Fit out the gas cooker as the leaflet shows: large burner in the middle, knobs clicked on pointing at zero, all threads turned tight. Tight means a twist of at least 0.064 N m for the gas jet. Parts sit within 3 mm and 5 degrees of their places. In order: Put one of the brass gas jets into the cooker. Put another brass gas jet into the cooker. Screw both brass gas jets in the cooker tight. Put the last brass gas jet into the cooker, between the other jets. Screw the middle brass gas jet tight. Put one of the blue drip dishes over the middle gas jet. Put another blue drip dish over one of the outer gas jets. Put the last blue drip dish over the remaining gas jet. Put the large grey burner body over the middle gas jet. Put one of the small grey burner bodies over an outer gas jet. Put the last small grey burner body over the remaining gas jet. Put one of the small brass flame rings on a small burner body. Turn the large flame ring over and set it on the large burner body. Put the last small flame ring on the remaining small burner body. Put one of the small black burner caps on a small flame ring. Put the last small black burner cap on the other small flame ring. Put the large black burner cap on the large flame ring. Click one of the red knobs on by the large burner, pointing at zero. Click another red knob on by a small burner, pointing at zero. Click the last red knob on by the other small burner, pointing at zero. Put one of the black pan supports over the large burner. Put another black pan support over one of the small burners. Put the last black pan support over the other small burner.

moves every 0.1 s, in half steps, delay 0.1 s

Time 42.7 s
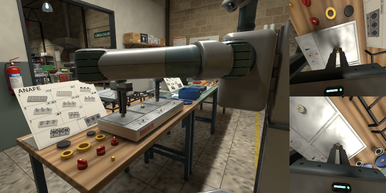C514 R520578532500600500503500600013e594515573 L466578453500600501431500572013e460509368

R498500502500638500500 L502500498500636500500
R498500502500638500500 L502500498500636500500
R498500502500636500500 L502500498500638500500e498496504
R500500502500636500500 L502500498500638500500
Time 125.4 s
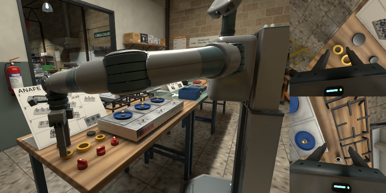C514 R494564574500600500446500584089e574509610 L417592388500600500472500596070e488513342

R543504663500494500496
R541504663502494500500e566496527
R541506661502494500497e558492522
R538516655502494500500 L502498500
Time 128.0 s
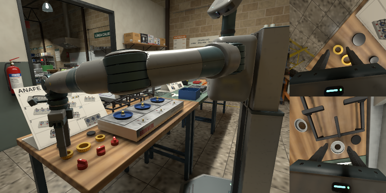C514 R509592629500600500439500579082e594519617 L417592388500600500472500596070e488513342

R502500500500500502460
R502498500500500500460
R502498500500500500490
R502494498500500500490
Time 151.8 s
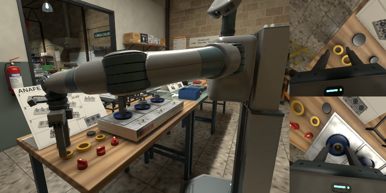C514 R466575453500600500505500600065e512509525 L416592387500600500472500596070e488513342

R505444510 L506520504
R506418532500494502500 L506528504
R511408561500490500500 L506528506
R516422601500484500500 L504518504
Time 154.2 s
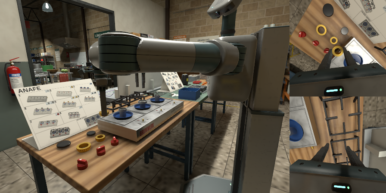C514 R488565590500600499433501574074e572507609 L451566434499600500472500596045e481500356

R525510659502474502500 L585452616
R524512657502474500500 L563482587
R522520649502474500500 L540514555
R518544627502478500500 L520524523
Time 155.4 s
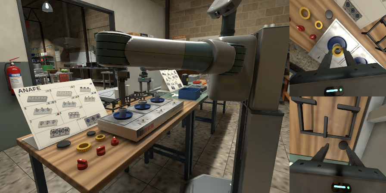C514 R496593636500600500416500554074e578518611 L466563454500600500472500596045e476498369

hold
hold
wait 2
R502496494
hold
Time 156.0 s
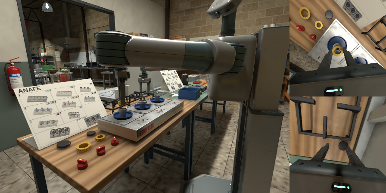C514 R496593636500600500416500554074e578519611 L466563454500600500472500596045e476498369

hold
hold
L500512498
L500526496
L500532496
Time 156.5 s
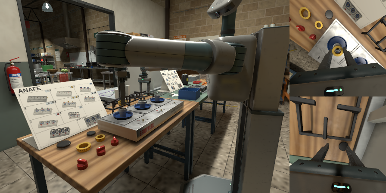C514 R496593636500600500416500554074e578519611 L466564454500600500472500596045e476499369

L500528496
L502522498
L502518498
L502512498
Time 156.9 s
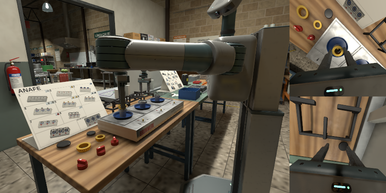C514 R496593636500600500416500554074e578519611 L466569454500600500472500596045e476502369

L502506498
hold
hold
hold
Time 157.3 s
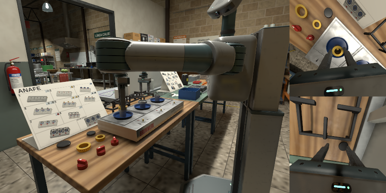C514 R496593636500600500416500554074e578519611 L466571454500600500472500596045e476502369

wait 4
L502500496500500500520
hold
hold
hold
L500484496
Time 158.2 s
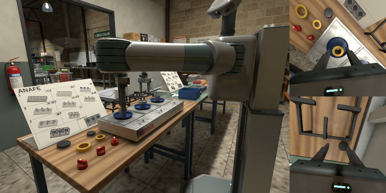C514 R496593636500600500416500554074e578519611 L466571453500600500472500596065e476502369

L498458494
L484442473500500500503e509468481
L463444441
L443474408500500500504
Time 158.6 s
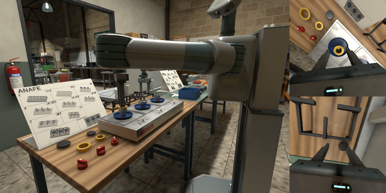C514 R496593636500600500416500554074e578519611 L463563450500600500472500596068e477498365

L429514387
L422550380500500500503
L420568378e533538431
L422576380500500502503e531536439
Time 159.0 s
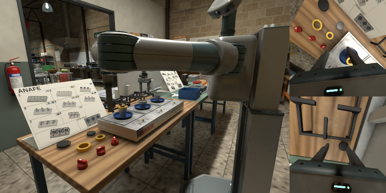C514 R496593635500600500416500554074e578519611 L449569430501600500472500596075e483503352

L422578380e530532447
L424578382498500502503
L427576385
L438570405
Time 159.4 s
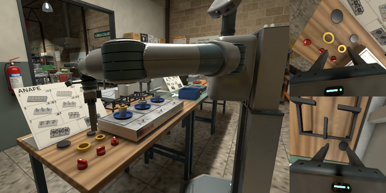C514 R496593635500600500416500554074e578518611 L437581412501600500472500596081e487507345

L459564433
L477548464
L491526485
R502498500
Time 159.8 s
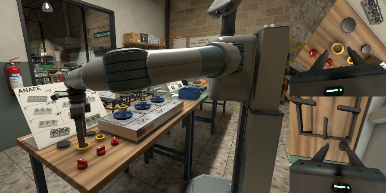C514 R495593635500600500416500554074e578518611 L429592401501600500472500596081e489512342

hold
hold
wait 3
L502496502
hold
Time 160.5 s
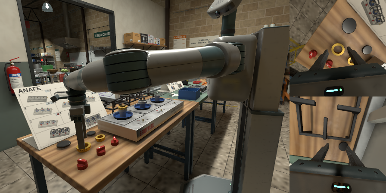C514 R495593635500600500416500554074e578519611 L429592401500600500472500596081e489512342

hold
hold
L502510500
L502522500
L504532500
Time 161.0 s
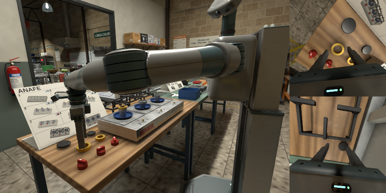C514 R495593635500600500416500554074e578519611 L429593402500600500472500596081e488513342

L504530498
L504520498
L502508500502500500460
L502500500502500500460
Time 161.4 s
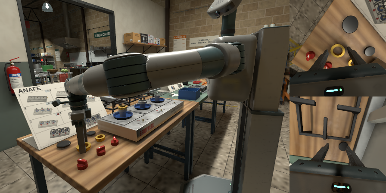C514 R495593635500600500416500554074e578519611 L429598401500600499472501596081e489515342

L502498500500500500460
L502498500500500500490
L502494500500500500490
L506470502500500500490e500486500
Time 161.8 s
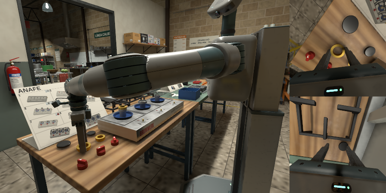C514 R495593635500600500416500554074e578519611 L429598401500600500472500596059e489515342

L512442505e502474496
L531412518e503460492
L557400532
L586404549500500500500
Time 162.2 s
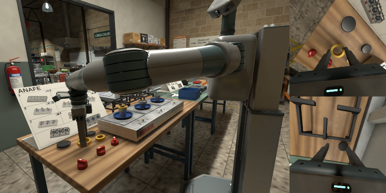C514 R495593635500600500416500554074e578519611 L432588403500600500472500596059e490509340

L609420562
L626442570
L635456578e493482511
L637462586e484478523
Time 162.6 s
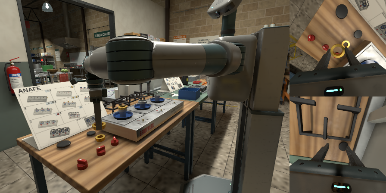C514 R496593635500600500416500554074e578519611 L451575413499600500472500596059e491505338

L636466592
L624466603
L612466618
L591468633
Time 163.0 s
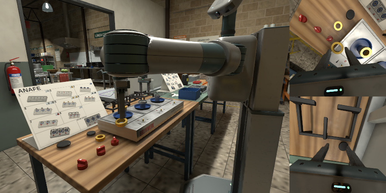C514 R496593635500600500416500554074e578519611 L473569429499600500472500596059e485501348

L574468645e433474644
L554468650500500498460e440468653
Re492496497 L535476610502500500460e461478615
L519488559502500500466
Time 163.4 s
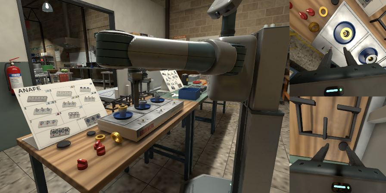C514 R495593636500600500416500554074e578519611 L485564451500600499472501596034e477497367

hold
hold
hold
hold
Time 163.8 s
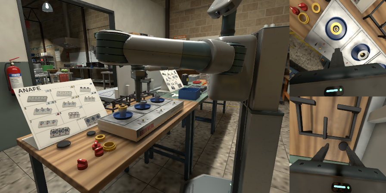C514 R495593635500600500416500554074e578518611 L487563458500600500472500596000e475496374

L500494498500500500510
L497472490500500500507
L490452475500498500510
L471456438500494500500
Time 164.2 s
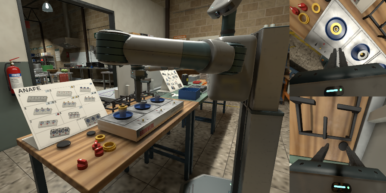C514 R495593636500600500416500554074e578518611 L487561458500600500472500596004e476494373

L452480399500492500531
L438516370500490500500
L431542359500488500517e556534373
L429558357500488500500
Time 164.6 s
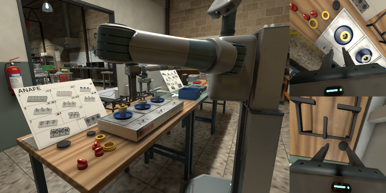C514 R496593636500600500416500554074e578518611 L478559441500600500467500594051e483497353

L431560359500488500517
L433564361500488500500
L433566365498488502508
L443580384498490502500
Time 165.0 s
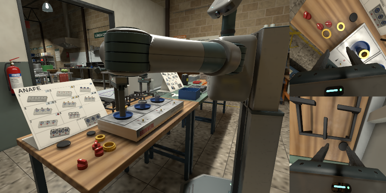C514 R496593635500600500416500554074e578518611 L465570417501600501460500592079e494504334

L457592411e535534459
L476592446e517530483
L488580475500498502500e504526498
R502498500 L497550492e500516500
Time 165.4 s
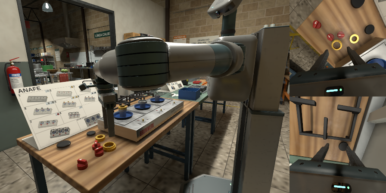C514 R495593635500600500416500554074e577518611 L457585403501600500457500590079e498510329

hold
hold
hold
hold
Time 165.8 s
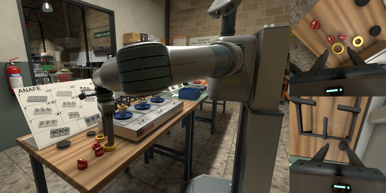C514 R495593635500600500416500554074e577518611 L457590402500600500456500590079e499511328

L502518500
L502536500
L502550500
L502548502
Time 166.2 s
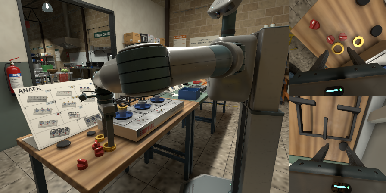C514 R495593635500600500416500554074e577518611 L457594402500600500456500590079e498513329

L502532500
R502494498 L502514500500500500460
R502472498 L500502500500500500460
R502444500 L502498500500500500460
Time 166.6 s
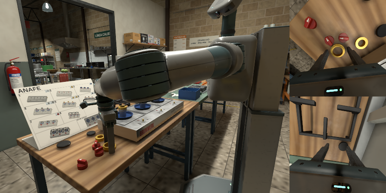C514 R495593635500600500416500554074e578518611 L457599402500600500456500590059e498514330

R502406498 L502498500500500500490
R504378494500500500503 L502498500500500500490
R505358484 L502498500500500500490
R508352469
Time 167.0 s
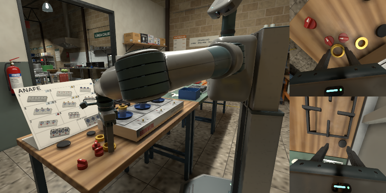C514 R496576635500600500416499554077e579510612 L457599402500600500456500590059e498514330

R510358445494502500500
R516368419486504499500 L502494500
R519390390474506500500 L502474502
R524410366464510501500 L504446504
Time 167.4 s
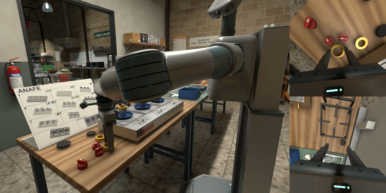C514 R497552625499600496417501556077e580501613 L457599402500600500456500590059e498514330

R524432350456512499500e516494505 L509410515504500500500
R525444340450514500503e517504507 L516384529510500497500
R523454332444514500500e521516508 L526370550525500492500
R523462330438516501500 L535366567541500487500
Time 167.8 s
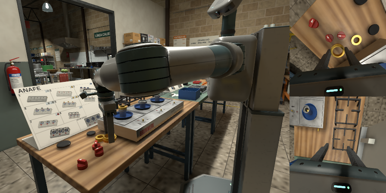C514 R500540599496596472421514559080e585501614 L458584406501600504456497590059e499508328

R521468328434516501500 L545370587555500482500
R518470326432518501500 L552374602565502479500e521488480
R517470328430518502500 L557384614570500476500e519496482
R515470328430518502500 L558390622576500474500e515508485
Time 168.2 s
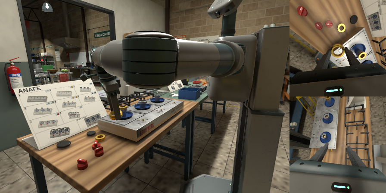C514 R502535573491582443425532558080e589506616 L465564418510595530455477587059e502506325

R513472330430518502500 L560398624578500474500e513518487
R511474331432518501500 L560402626578500474500
R509476333434518501500e524564500 L560408628578500474500
R505476335436518503500e512564495 L560412630578500474500
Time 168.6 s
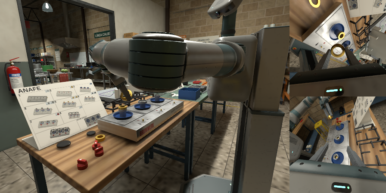C514 R503531543482554418430552549080e596515617 L476546440524570567450450570059e505508322

R501478339440518503500e499568490 L561420634576498476500
R500482342444516502500e478576482 L561428636572498476500
R494484350450514502500e458576473 L558440630563498479500e462602557
R489486362458512501503e445572466 L552452620553498482500e461626569
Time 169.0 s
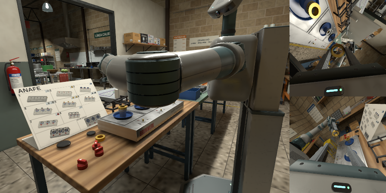C514 R502527511472519406433567533080e594529615 L488531465533525591439432541059e500521328

R485490389470510500500 L542466599539498487500e469622571
R487492415480508500500 L530478574527498490500e479600562
R492494450488504501500 L517488543516500495500
L512494519
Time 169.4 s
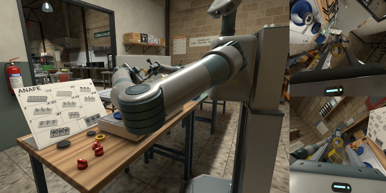C514 R499525492467502406434571525080e585536611 L495525482534502594433430525059e496538338

hold
L504498502
hold
hold
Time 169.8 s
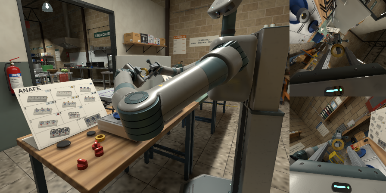C514 R499525491466500406434571524083e585537610 L496525483534500594433430524059e496539339

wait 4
R502500500
L504500500
hold
hold
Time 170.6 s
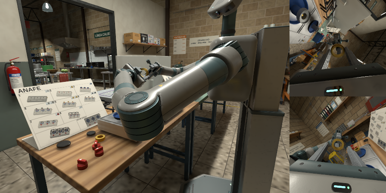C514 R499525491466500406434571524083e585538610 L496526483534500594433430524059e496539339

hold
R499500488
R496500476
R493502464
R491502463
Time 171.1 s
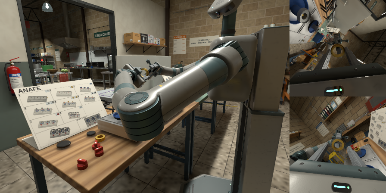C514 R499525489467500406434571524083e583538609 L496526483534500594433430524059e496539339

R491500465
R494498470 L502496500
R496498478
R499498484
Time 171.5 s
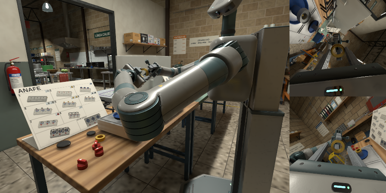C514 R496526483467500406434571524083e578537607 L496526483534500594433430524059e496539339

R499498492
hold
hold
R502498500500500500460
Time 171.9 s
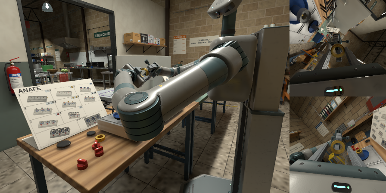C514 R496526481466500406434571524083e576536607 L496525483534500594433430524059e496539339

R502498500500500500460
R502498500500500500460
R502498500500500500490
R502498500500500500490
